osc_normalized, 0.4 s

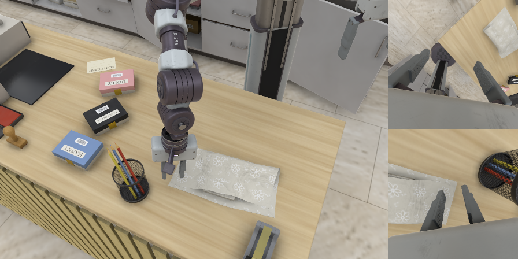R 568 -527 34, 11 -14 -98, -2 -99 14, 37. L 512 -55 342, 0 0 -100, 0 -100 0, 104. Camera 1023 -510 795, -62 7 -78, 16 99 -4

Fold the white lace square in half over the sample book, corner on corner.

[0.219, 0.475, 0.119, 0.066, -0.063, 0.244, 0.03, 0.000, 0.000, 0.000, 0.000, 0.000, 0.000, -1.00]
